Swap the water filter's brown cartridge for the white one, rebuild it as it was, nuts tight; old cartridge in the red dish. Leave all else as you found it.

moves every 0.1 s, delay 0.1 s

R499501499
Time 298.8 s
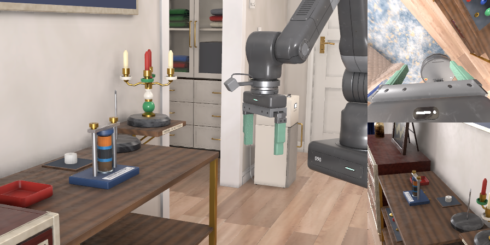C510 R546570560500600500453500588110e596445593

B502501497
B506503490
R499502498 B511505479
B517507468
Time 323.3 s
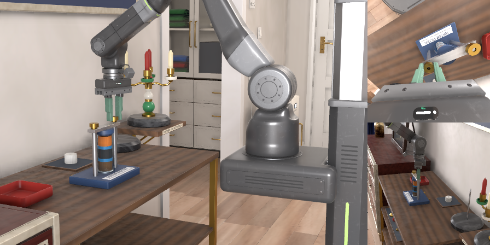C510 R444572669500600500431500427025e507450631

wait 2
R501500500500501500510
R501500500500501500509
hold
R501500500500500500500
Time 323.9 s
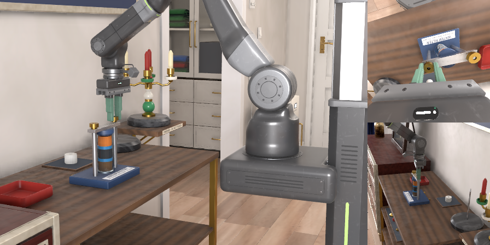C510 R444572669500600500446500416025e507450631

hold
hold
R502501499500504500500
R502500499500523500500
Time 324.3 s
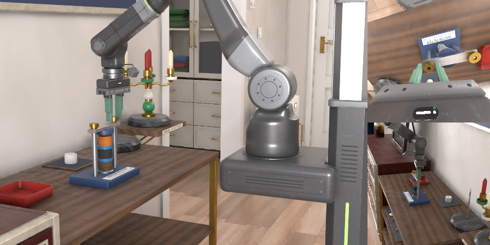C510 R444572670500600500446500416034e507450631

R501500499500544500500
R501500499500554500500
R501501499500556500500
R501500500500556500500
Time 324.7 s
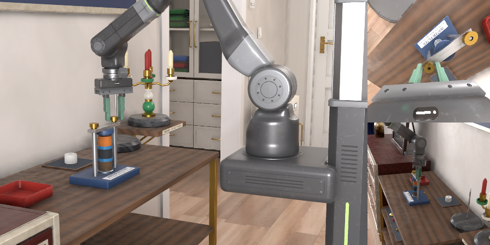C510 R444572670500600500416500446034e507450631

R501500500500556500500
R501500499501556500500
R501501499501556500500
R501501499500556500500
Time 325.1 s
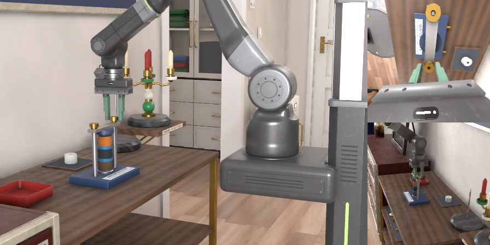C510 R444572670500600500407500536034e507450631

R501500500500556500500
R501500500500556500500
R501500499500556500500
R502500499500556500500
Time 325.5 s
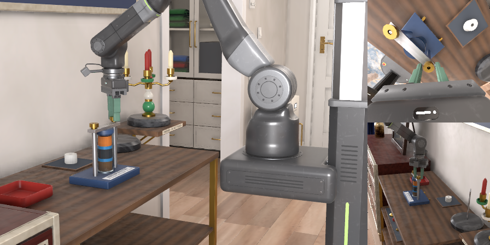C510 R444572670500600500464500593034e507450631

R502500499500556500500
R501501499500556500500
R501501500500556500500
R501500500500556500500
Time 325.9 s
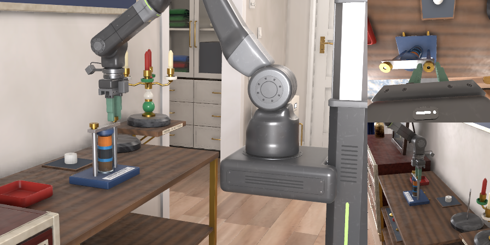C510 R444572669500600500535500594034e507450631

R501500499500557500500
R501500499500557500500
R501500499501556500500
R501500500501556500500
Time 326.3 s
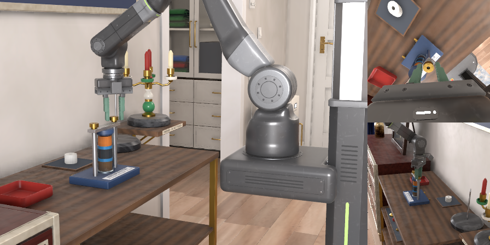C510 R444572669500600500597500526034e507450631

R501501499500556501500
R501501500500556501500
R502500500500556500500
R502500499500556500500
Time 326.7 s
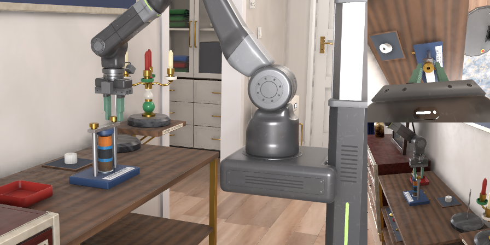C510 R444572669500600500589500455034e507450631

R501500499500552500500
R501500499500533500500
R501500500500512500500
hold
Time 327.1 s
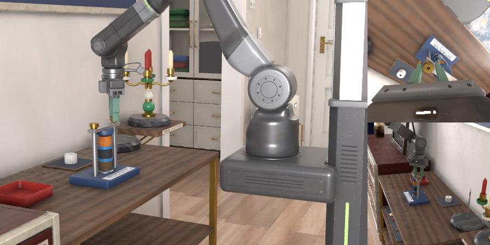C510 R444572669500600500530500405034e507450631

hold
R501501499500500500466
hold
hold
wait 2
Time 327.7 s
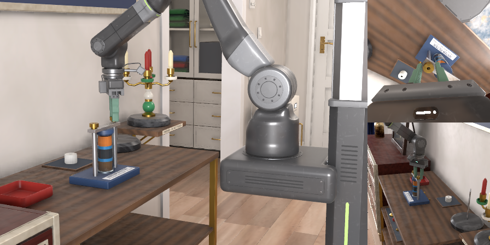C510 R444572670500600500528500404028e507450631

hold
R501500499500496500500
R501500499500477500500
R501500499500456500500
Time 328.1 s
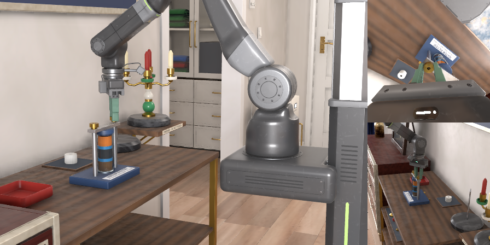C510 R444572670500600500531500405025e507450631

R502500499500446500500
R502500499500444500500
R502500499500444500500
R502500499500444500500
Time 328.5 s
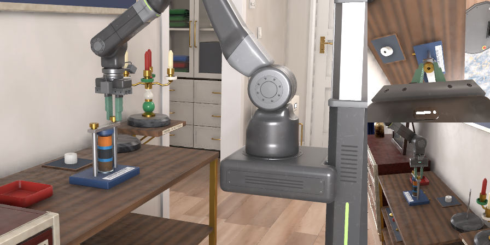C510 R444572670500600500591500459025e507450631

R502500499500444500500
R502500498500444500500
R502500498500444500500
R502500498499443500500
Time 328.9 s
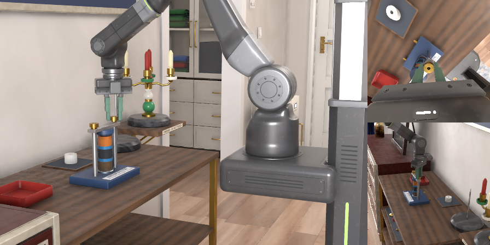C510 R444572670500600500596500530025e507450631

R502500499499443500500
R503500499500444500500
R503500499500444500500
R503500499500444500500
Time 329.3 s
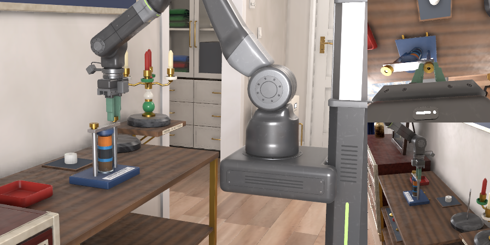C510 R444572670500600500532500595025e507450631

R503500499500444500500
R503500499500444500500
R503500499500444499500
R503500499500444499500
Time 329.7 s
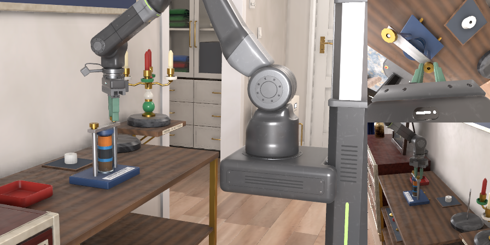C510 R444572669500600500451500587025e507449631

R503500499500444500500
R503500500500444500500
R502500500500444499500
R502500500500444500500
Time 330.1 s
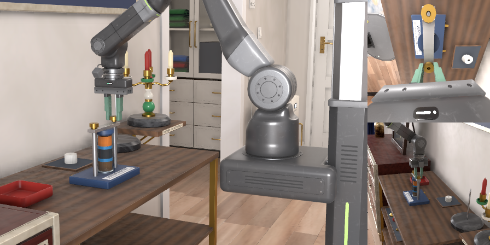C510 R444572669500600500403500523025e507449631

R502500500500444500500
R502500500500444500500
R502500500500443500500
R502500500500447500500
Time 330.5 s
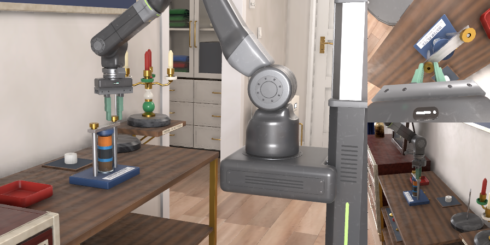C510 R444572669500600500412500452025e507450631

R502500500500467500500
R502500500500488500500
hold
hold
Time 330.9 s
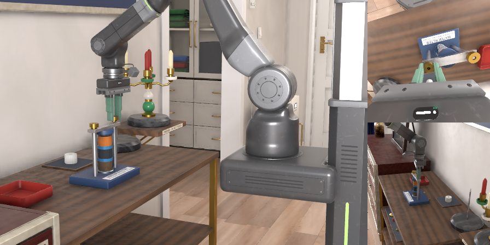C510 R444572669500600500447500415025e507450631

R502500499500501500510
R502500499500501500509
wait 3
R501500500
R500500500500504500500
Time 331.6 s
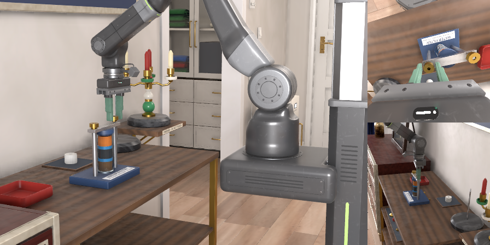C510 R444572669500600500446500416034e507449631

R501500500500521500500
R501500499500540500500
R501500499501550500500
R501501499501552500500
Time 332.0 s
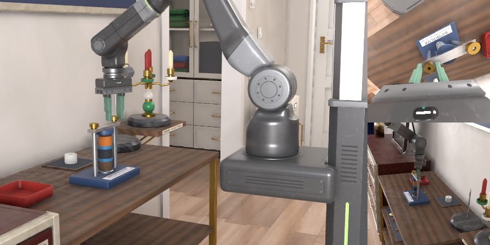C510 R444572670500600500430500429034e507449631

R501501499500552500500
R501500500500552500500
R501500500500552500500
R501500499500552500500
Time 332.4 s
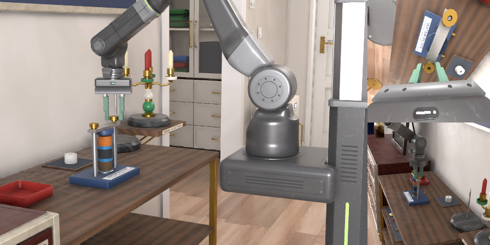C510 R444572670500600500400500507034e507450631

R501500499500552500500
R501500499500552500500
R501501500500552500500
R501501500500552500500
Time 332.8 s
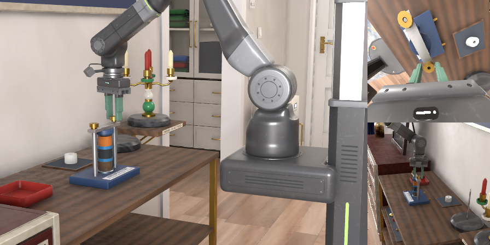C510 R444572669500600500434500575034e507450631

R501500499500552500500
R502500499500552500500
R502500499500552500500
R501500500500552500500
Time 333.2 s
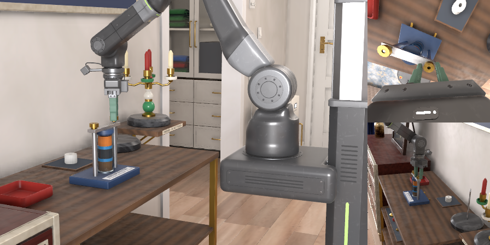C510 R444572669500600500496500600034e507450631

R501500500500552500500
R501501499500552500500
R501501499500552500500
R501500499500552500500
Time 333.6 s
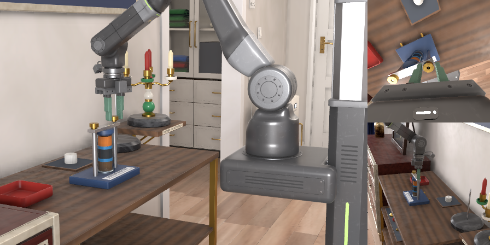C510 R444572670500600500567500574034e507450631

R501500500500552500500
R501500500500552500500
R501500499500552500500
R502500499501548500500
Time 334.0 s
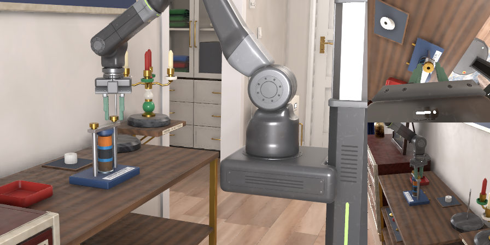C510 R444572670500600500600500497034e507450631

R502501499501530500500
R501501499500511500500
hold
R501500500
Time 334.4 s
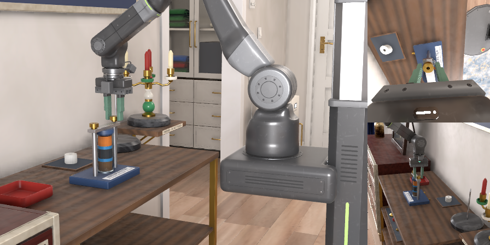C510 R444572669500600500588500453034e507450631

R501500500500500500466
hold
hold
hold
hold
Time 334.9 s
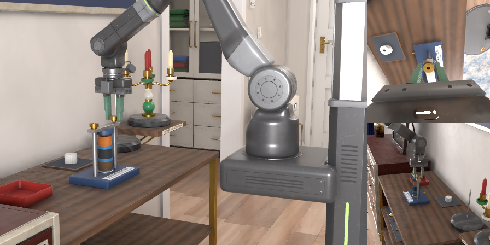C510 R444572670500600500588500452028e507450631

hold
R502500499500496500500
R502500499500477500500
R502500499500456500500
